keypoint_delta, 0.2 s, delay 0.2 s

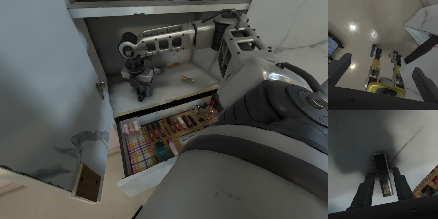R -99 319 428, 4 98 17, 96 1 -29, 34. L -371 42 14, 1 100 1, 57 -2 82, 110. Base. Head -50 45. Camera 1312, 0 71 71, 100 0 0

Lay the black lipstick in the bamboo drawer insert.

R499503500519500496486499504 L500500500 B500500500 E501500
